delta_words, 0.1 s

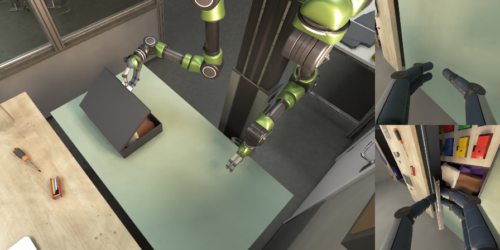R -279 963 886, -32 69 -65, 52 70 49, 2, tips 0 -9 144, 12 11 145, -12 11 147. L 246 1107 495, -50 74 -45, 55 67 50, 18, tips 0 18 146, 12 -17 147, -12 -17 146. Base. Camera 2084, 2 83 55, 100 -3 0

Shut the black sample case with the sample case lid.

R right 15 down 25 away 12 tipnear 3 tipleft 3 close 2t500512494i500491496m500483492 L right 0 tipaway 0 open 1t500501500i500500499m500500500 B500500500
